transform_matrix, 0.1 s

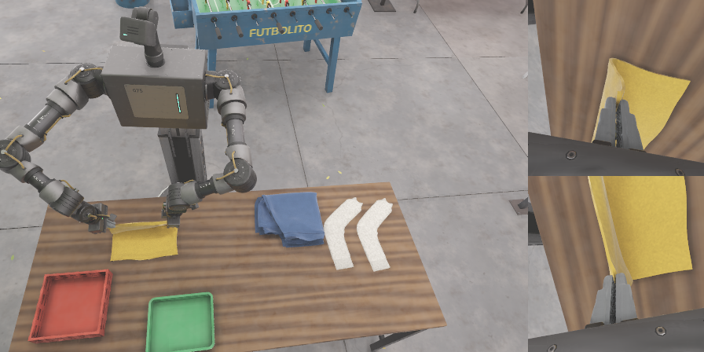R 456 -211 919, -20 22 -95, 98 11 -18, 3. L 434 29 919, -15 -26 -95, 98 11 -18, 4. Base. Camera 1107 312 2239, -57 8 -82, 2 100 8
right matrix: -0.061 0.977 -0.202 0.456 0.970 0.105 0.218 -0.211 0.235 -0.183 -0.955 0.919; gripper: 0.003
left matrix: -0.147 0.978 -0.145 0.434 0.960 0.105 -0.259 0.029 -0.238 -0.178 -0.955 0.919; gripper: 0.004
base: 0.000 0.000 0.000

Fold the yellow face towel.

right matrix: -0.050 0.969 -0.244 0.481 0.972 0.104 0.211 -0.210 0.229 -0.226 -0.947 0.906; gripper: 0.001
left matrix: -0.156 0.970 -0.186 0.458 0.961 0.105 -0.257 0.031 -0.229 -0.219 -0.948 0.905; gripper: 0.001
